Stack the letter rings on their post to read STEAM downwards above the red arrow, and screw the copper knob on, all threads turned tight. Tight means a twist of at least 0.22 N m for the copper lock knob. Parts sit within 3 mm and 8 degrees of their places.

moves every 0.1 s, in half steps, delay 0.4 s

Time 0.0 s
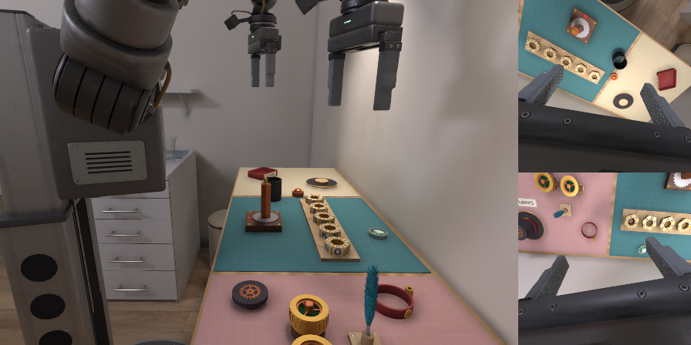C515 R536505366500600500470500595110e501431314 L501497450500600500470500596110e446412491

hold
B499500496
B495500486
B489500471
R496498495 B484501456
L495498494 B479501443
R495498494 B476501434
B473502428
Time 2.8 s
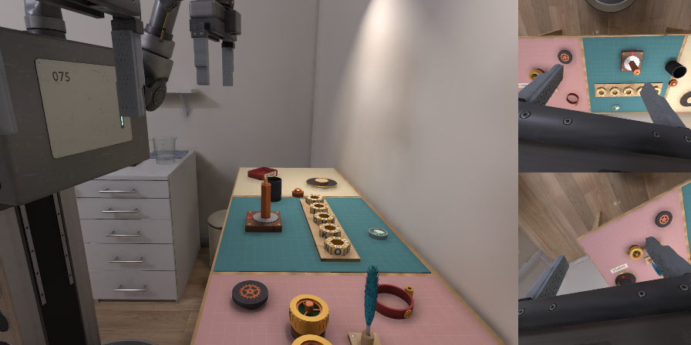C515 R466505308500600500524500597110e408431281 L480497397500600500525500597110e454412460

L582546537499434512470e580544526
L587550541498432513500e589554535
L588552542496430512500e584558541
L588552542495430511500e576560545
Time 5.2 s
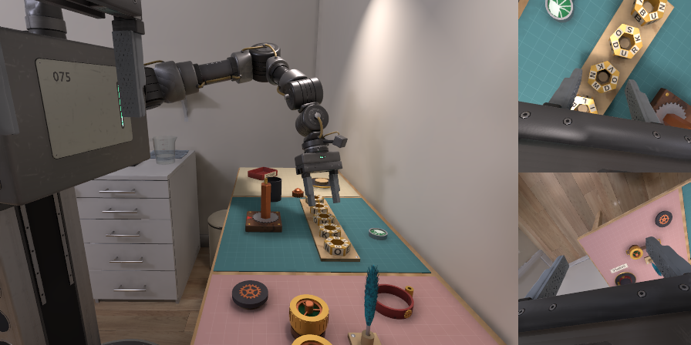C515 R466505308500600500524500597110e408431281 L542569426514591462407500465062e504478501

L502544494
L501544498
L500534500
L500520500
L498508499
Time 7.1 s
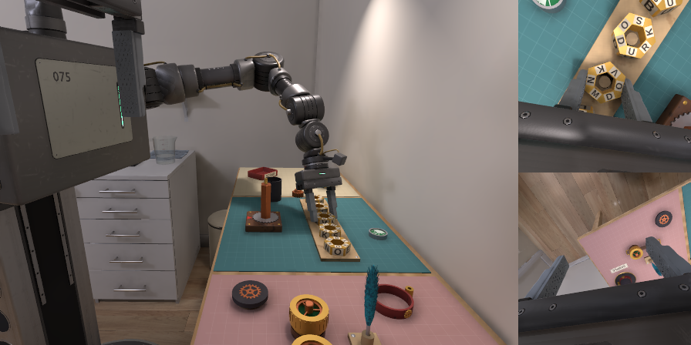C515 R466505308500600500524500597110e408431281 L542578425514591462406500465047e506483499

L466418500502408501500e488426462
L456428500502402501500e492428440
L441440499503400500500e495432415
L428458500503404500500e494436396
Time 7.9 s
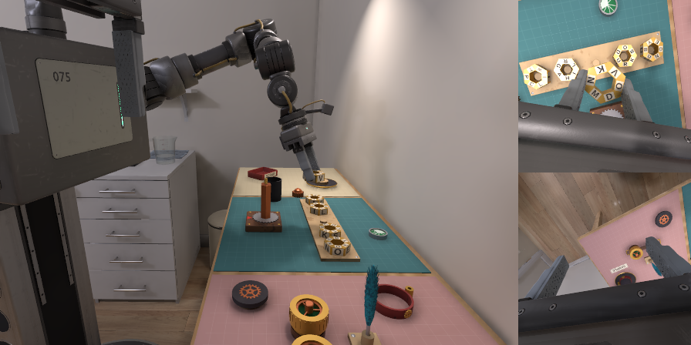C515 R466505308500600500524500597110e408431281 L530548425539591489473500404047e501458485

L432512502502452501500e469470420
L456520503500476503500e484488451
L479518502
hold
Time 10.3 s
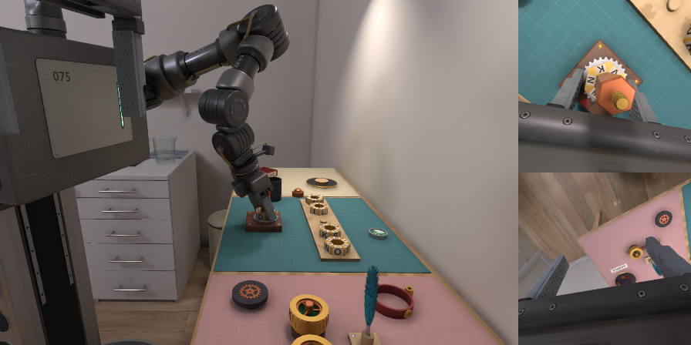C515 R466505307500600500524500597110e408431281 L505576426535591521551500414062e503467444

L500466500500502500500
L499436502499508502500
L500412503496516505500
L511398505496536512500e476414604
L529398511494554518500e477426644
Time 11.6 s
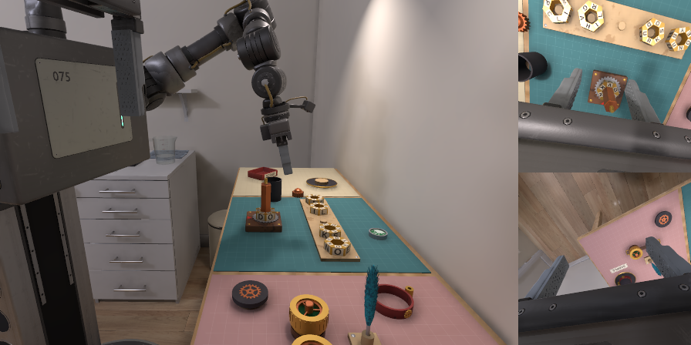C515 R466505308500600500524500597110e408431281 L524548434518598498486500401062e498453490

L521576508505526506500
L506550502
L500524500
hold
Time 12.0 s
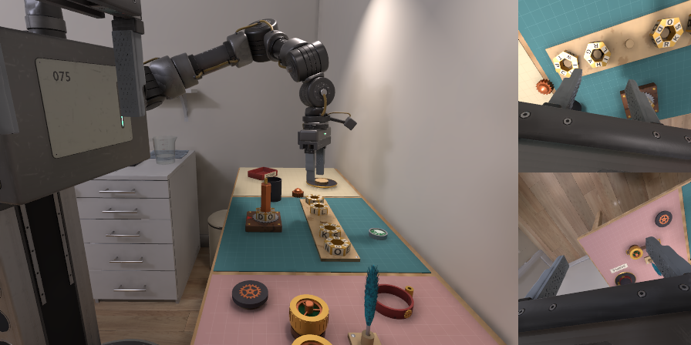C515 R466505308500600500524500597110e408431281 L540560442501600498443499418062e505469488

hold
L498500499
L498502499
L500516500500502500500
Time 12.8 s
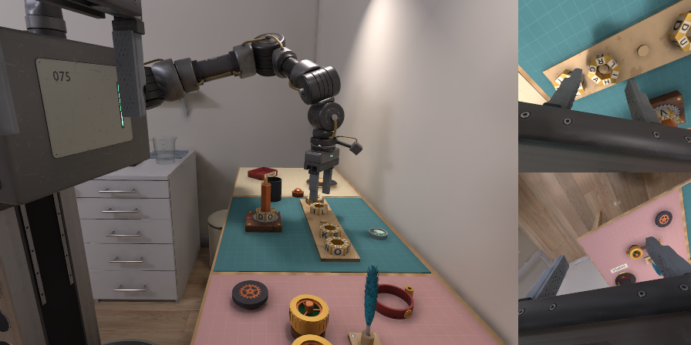C515 R466505307500600500524500597110e408431281 L542571442500600500437500422062e507474486

L500522500
hold
hold
hold
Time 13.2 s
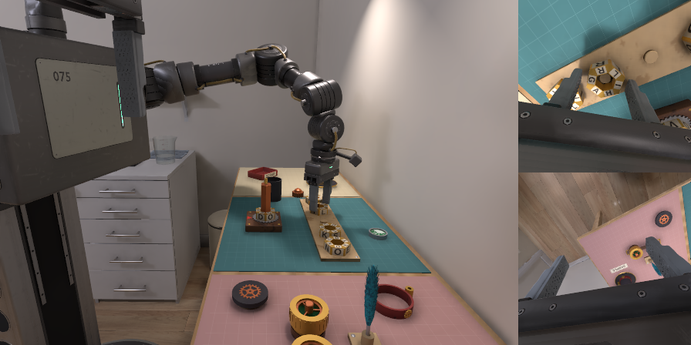C515 R466505308500600500524500597110e408431281 L542579443499600500436500423062e509482486

L500500500500500500474
hold
hold
hold
hold
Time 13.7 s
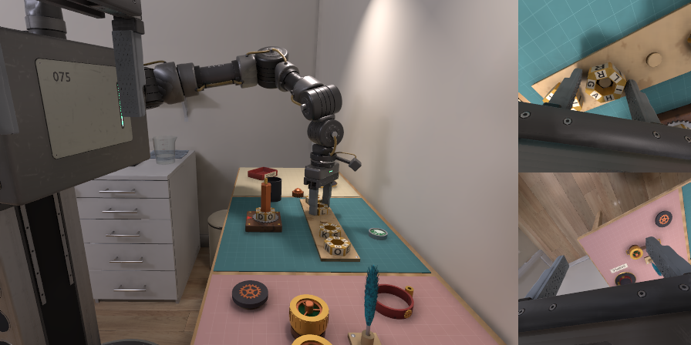C515 R466505308500600500524500597110e408431281 L542580443500600500436500423062e509483486

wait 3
L500486500
L500468500
L497436498500492500500
L491410496500480500500
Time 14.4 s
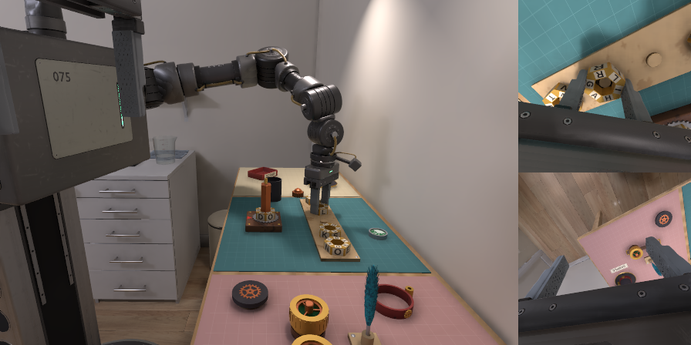C515 R466505308500600500524500597110e408431281 L542580443500600500436500423047e509483486

L480394490500456500500
L463394486500432500500e477430508
L443408476502420501500e475430504
L423424466502414501500e474432498
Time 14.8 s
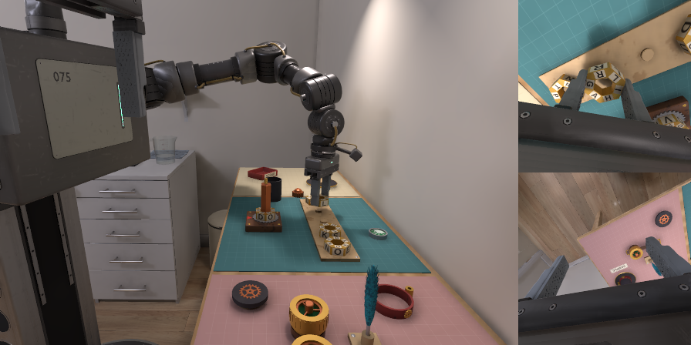C515 R466505308500600500524500597110e408431281 L542568442500600500441500419047e507476488

L406454459502412501500e482454494
L396476456500414500500e487464488
L394494455499424502500e490472480
L403504459499438502500e496482475
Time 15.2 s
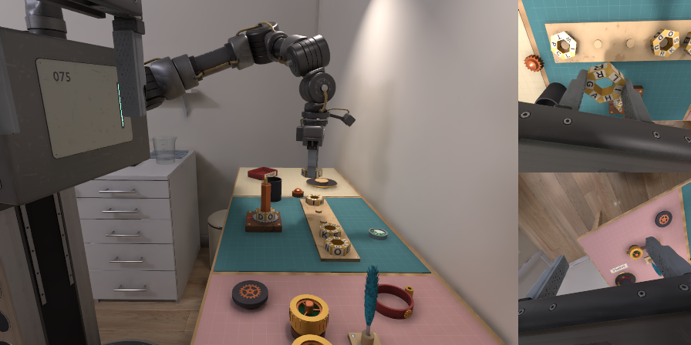C515 R466505308500600500524500597110e408431281 L531549437500600500490500400047e502462489

L431514469500460503500
L459520482500482503500
L481516491
hold
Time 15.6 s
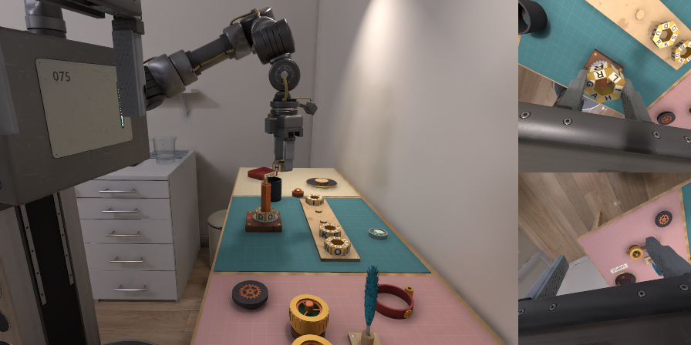C515 R466505308500600500524500597110e408431281 L510546428501600500543500410047e500456486

hold
L500500500
L500502500
L500512500
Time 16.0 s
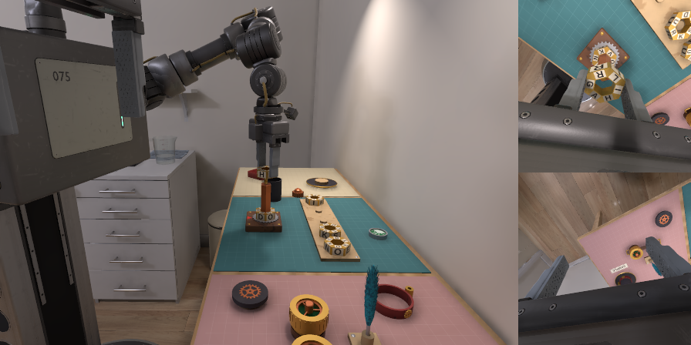C515 R466505308500600500524500597110e408431281 L505549426500600500550501413047e501457483

L498524499
L497532500
L500536500
L500548500
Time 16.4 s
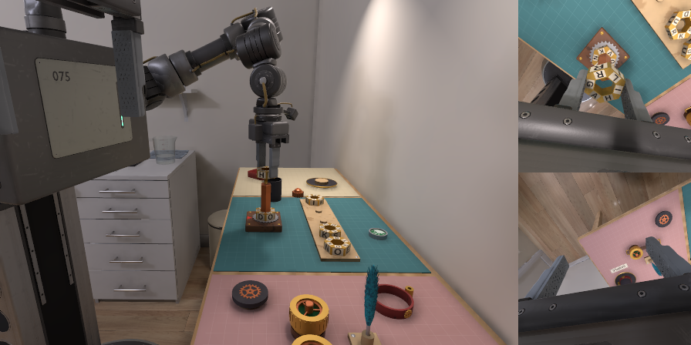C515 R466505307500600500524500597110e408431281 L505550426500600500550500413047e501458483

L500560500
L500562500
L500556500
L500542500e509524494
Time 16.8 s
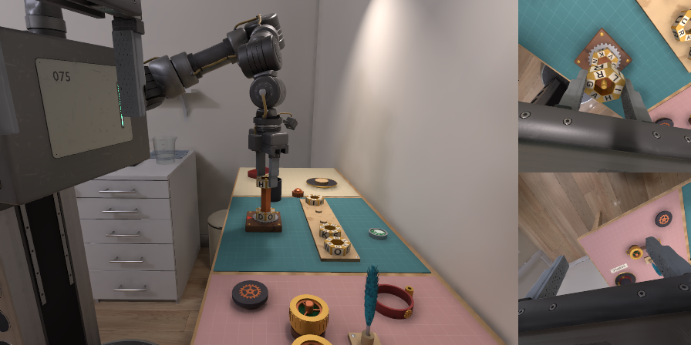C515 R466505308500600500524500597110e408431281 L505558426500600500550501413047e504463481

L500526500
L500516500
L500512500500500500515
hold
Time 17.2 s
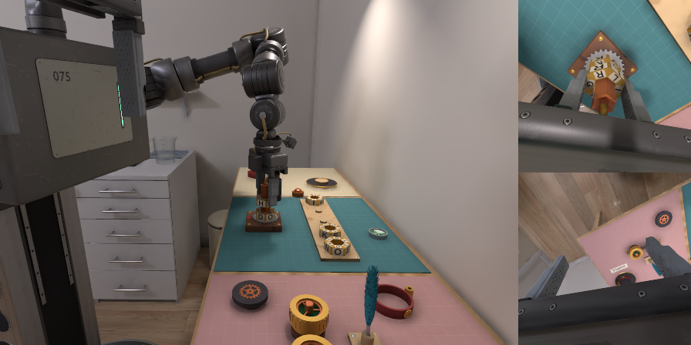C515 R466505308500600500524500597110e408431281 L505570426500600500550500413047e507472480

hold
hold
hold
hold
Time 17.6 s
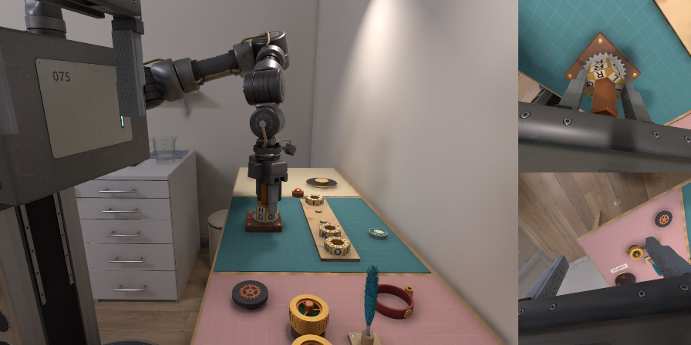C515 R466505308500600500524500597110e408431281 L505572426500600500550500413058e508473479

L499488502
L499472502
L500444500498498499500
L501422496500496500500
L514408488500492500500
L530412472500488500500e478442486
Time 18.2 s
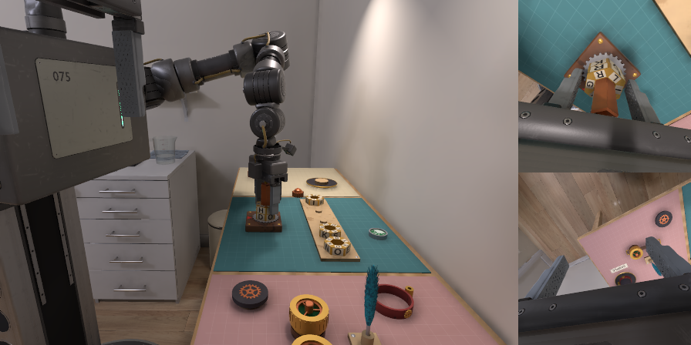C515 R466505308500600500524500597110e408431281 L505571426500600500550501413062e507471480

L551438453500484500500e487460461
L566468437502482501500
L577492428500480500500
L580502424500482500500
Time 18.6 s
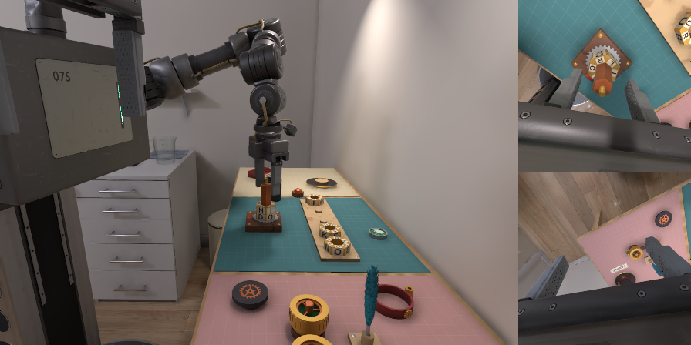C515 R466505308500600500524500597110e408431281 L507555424500600500554500416062e503460480

L577514428500482500500
L576522429500482497500
L574540432500482497500
L566556439500482497500
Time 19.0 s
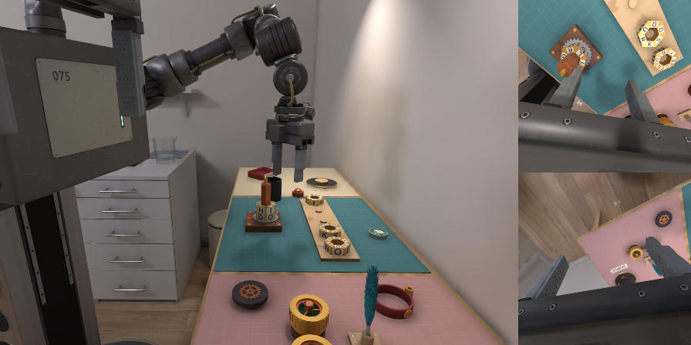C515 R466505307500600500524500597110e408431281 L521548411499600500564500423062e504460465

L550572455500486500500
L534578470500490500500
L518566486
L506546495500498497500
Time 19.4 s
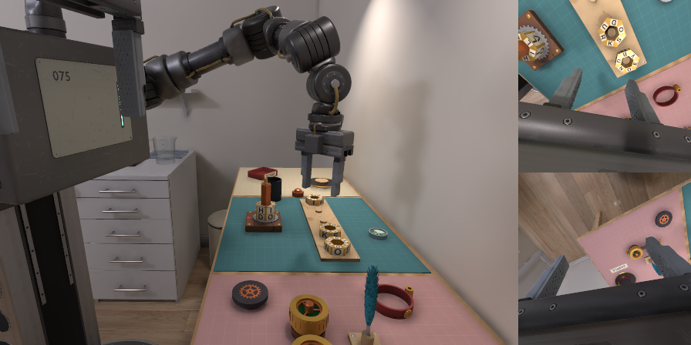C515 R466505308500600500524500597110e408431281 L536554397499600500574501432062e504469445

L501522498
hold
hold
L499516502500502500500
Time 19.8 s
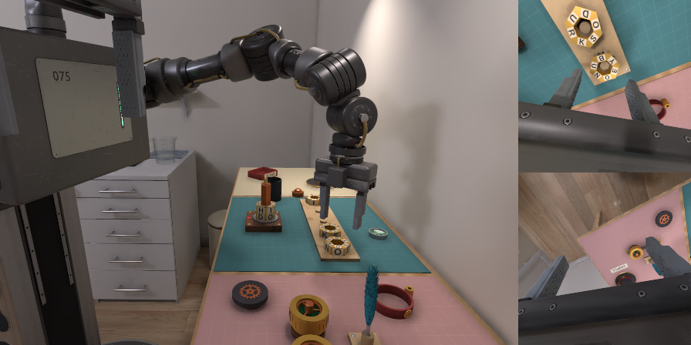C515 R466505307500600500524500597110e408431281 L542568392499600500578501437062e504480437

L498532503
L498546503500502500500e504524501
L500544503e503522500
L499534502
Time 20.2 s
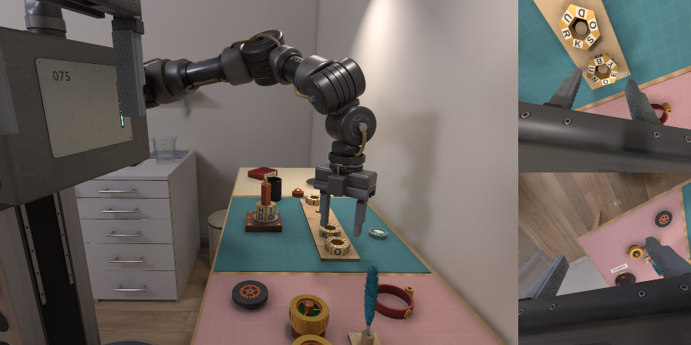C515 R466505307500600500524500597110e408431281 L542570391500600500577500437062e505481437

L498522499
hold
L500502500
hold
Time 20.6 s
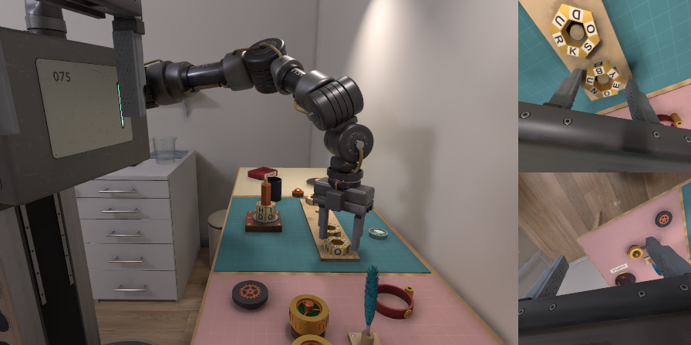C515 R466505307500600500524500597110e408431281 L542579392500600500577500436062e505486437

L500500503500500500474
hold
L500500500
hold
hold
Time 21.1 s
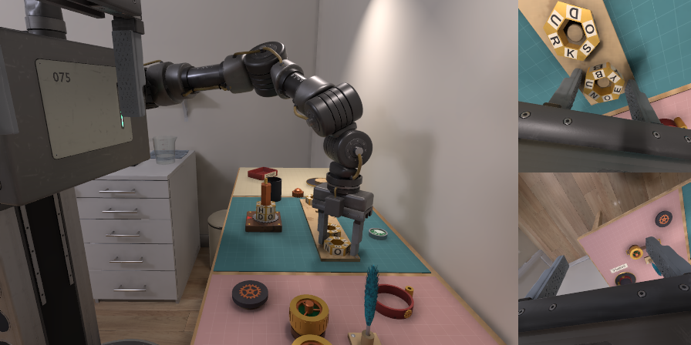C515 R466505308500600500524500597110e408431281 L542580392500600500577500436062e505487437

hold
hold
hold
hold
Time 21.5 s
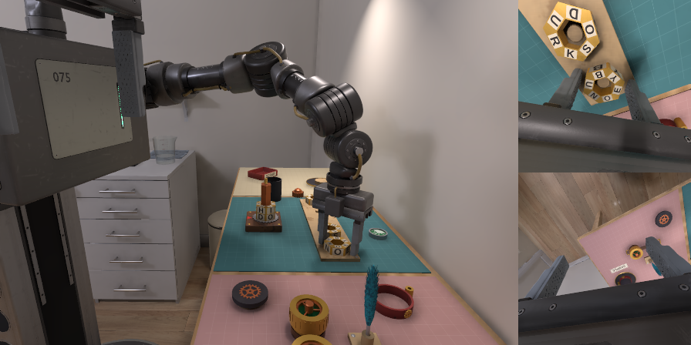C515 R466505307500600500524500597110e408431281 L542580392500600500577500436062e505487437

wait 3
L500486500
L500468500500502500500
L499444502500510500500
L495430504500524500500
L490422510500552500500
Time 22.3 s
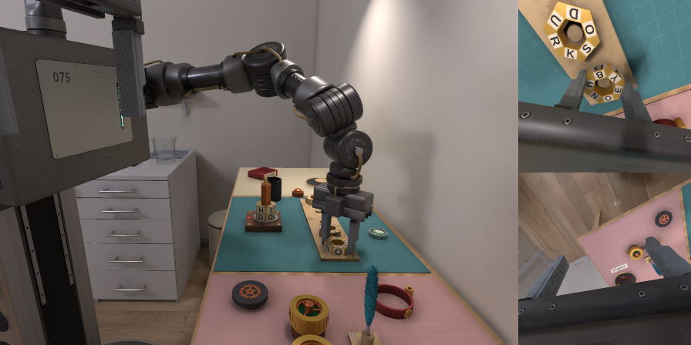C515 R466505308500600500524500597110e408431281 L542580392500600500577500436047e505487437

L484422515500576500500
L476426522500590500500
L469434529500596500500
L460442538499600502500
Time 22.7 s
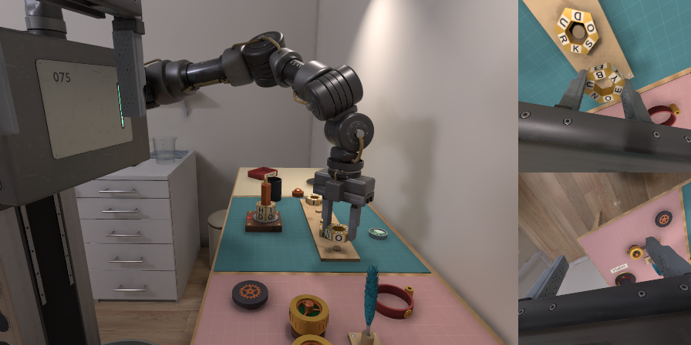C515 R466505307500600500524500597110e408431281 L542568392500600500568500427047e504476439

L453454545500598503500
L448464551502598501500
L444474553500598500500e492460566
L441484554499598502500e498476570
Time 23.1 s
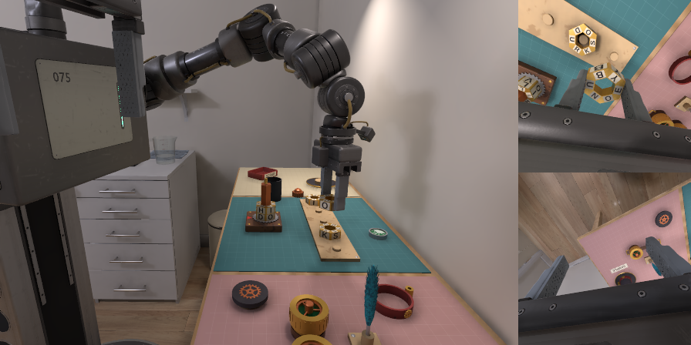C515 R466505307500600500524500597110e408431281 L536554397501600500510500400047e501461448

L443492555499600502500e493474564
L443498555500598500500e486470554
L440500555500594500500e492486559
L440500555502584501500e495496561
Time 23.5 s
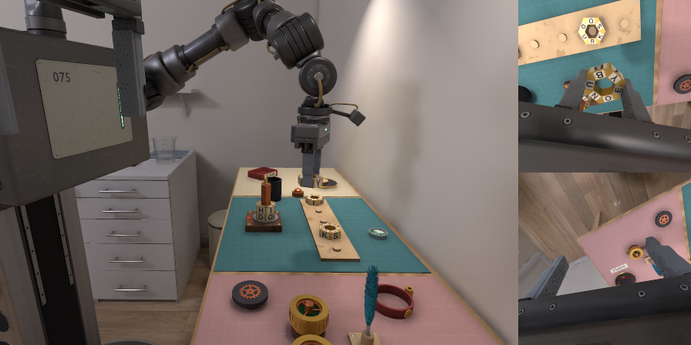C515 R466505307500600500524500597110e408431281 L525547407500600500443500418047e499451461

L444504553502572501500
L459512539502544501500
L472518524500518500500
L487514511
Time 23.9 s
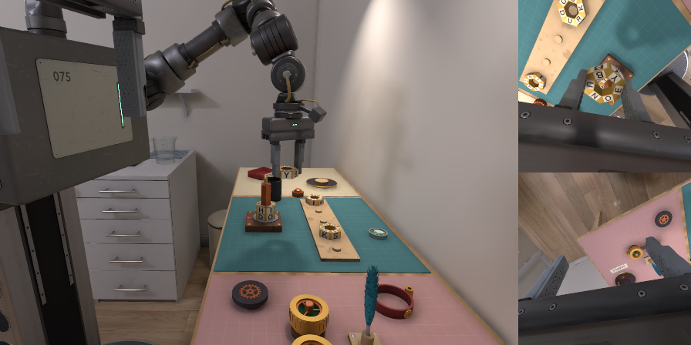C515 R466505307500600500524500597110e408431281 L513546418500600500404500473047e496447474

hold
L500500500500500503500
hold
L500500500500500500500
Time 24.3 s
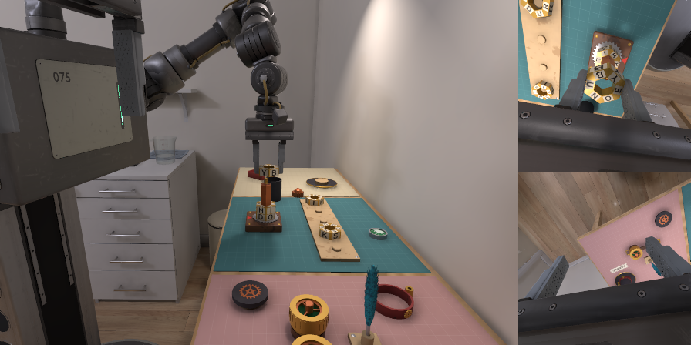C515 R466505308500600500524500597110e408431281 L505549426501600500400501500047e496448479

hold
hold
L497512498
L495526496
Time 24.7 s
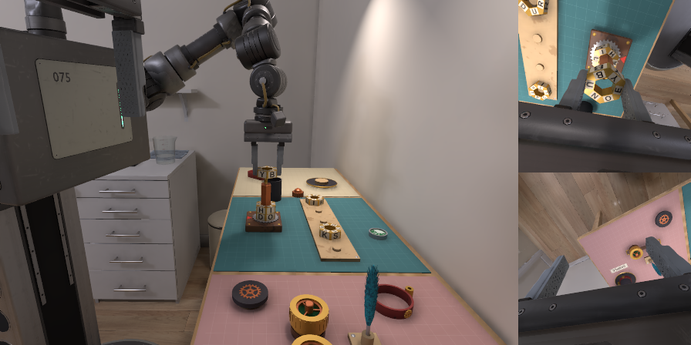C515 R466505308500600500524500597110e408431281 L505549426499600500400499500047e496448479

L495538496
L500542497
L500550500
L500556500e530554497
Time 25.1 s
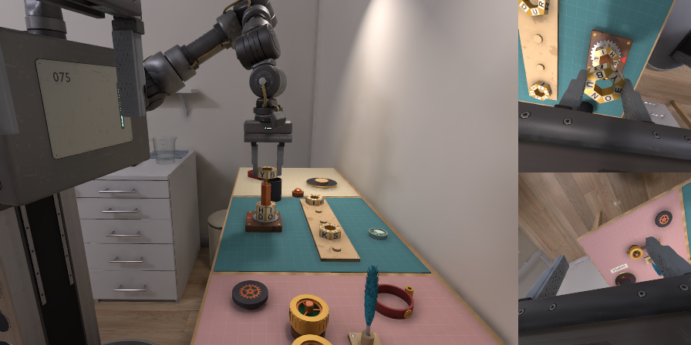C515 R466505308500600500524500597110e408431281 L504551425500600500400500500047e498450478

L499550502e526552499
L500534500e516534499
L500520500
L498512499500500500515
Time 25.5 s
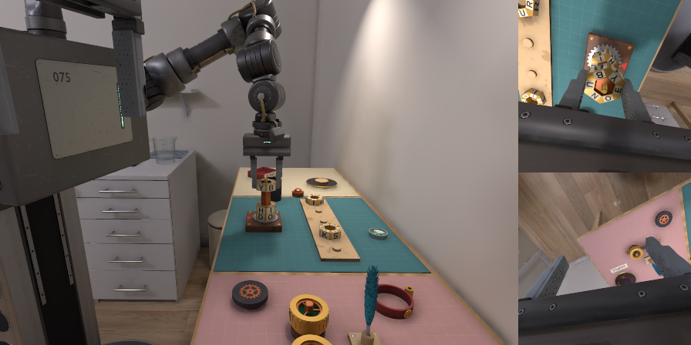C515 R466505307500600500524500597110e408431281 L504561425500600500400500500047e502458476

L500506500
hold
hold
hold
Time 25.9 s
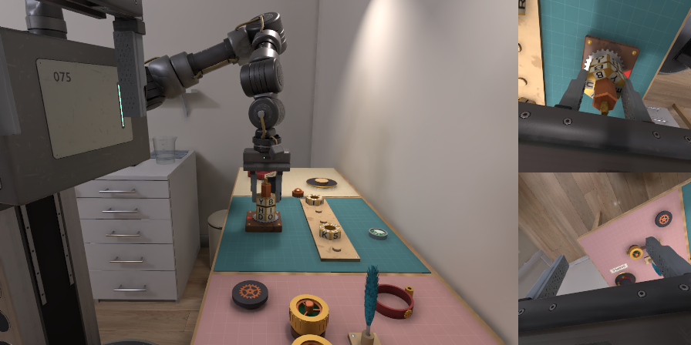C515 R466505308500600500524500597110e408431281 L504567425500600500400500500047e505463476

hold
L500486500
L500468500
L505438504
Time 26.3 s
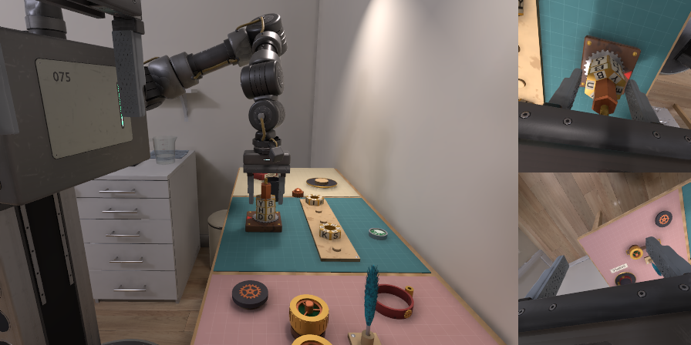C515 R466505308500600500524500597110e408431281 L504568425500600500400500500062e505463476

L512418511500496500500
L534418532500492500500
L557436551500486500500
L575466570500484500500
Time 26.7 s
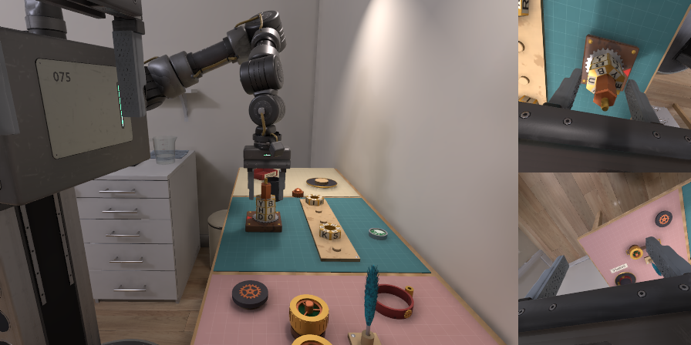C515 R466505307500600500524500597110e408431281 L505561425500600500400500500062e503459478

L585492574500484500500e498518558
L587510578500484500500e504532550
L584518576500484500500
L580534573501484498500e513548534
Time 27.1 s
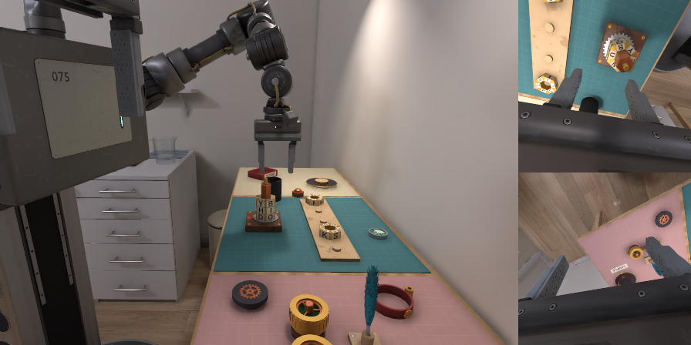C515 R466505307500600500524500597110e408431281 L515548435500600500400500491062e497453489

L575550567501484498500e520558524
L560572554501486498500e522564514
L545582537501490498500e521566508
L523570519e518562506
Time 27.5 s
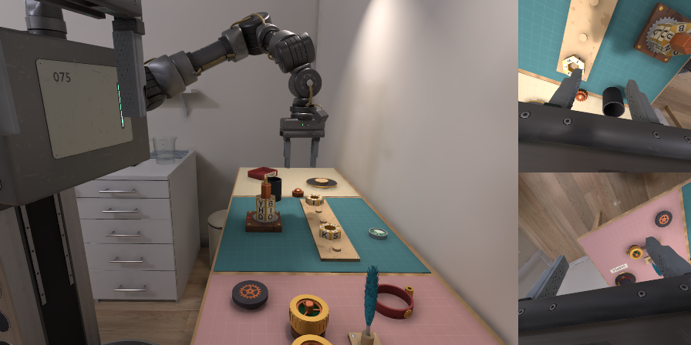C515 R466505308500600500524500597110e408431281 L532551450499600499402499480062e499460498

L508548506501498498500
L500524500
hold
hold
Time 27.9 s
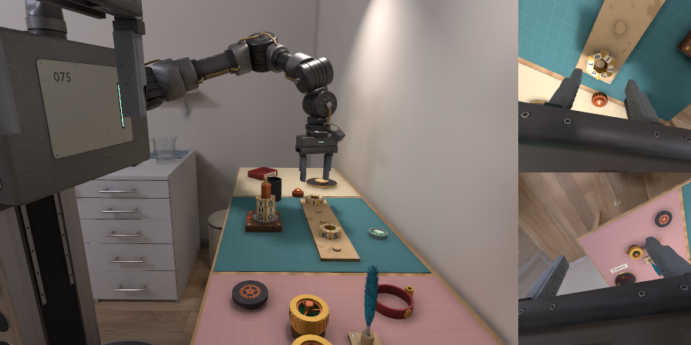C515 R466505308500600500524500597110e408431281 L541566459499600500404499473062e503473501

hold
L502516501
L503532502500502500500
L503544502
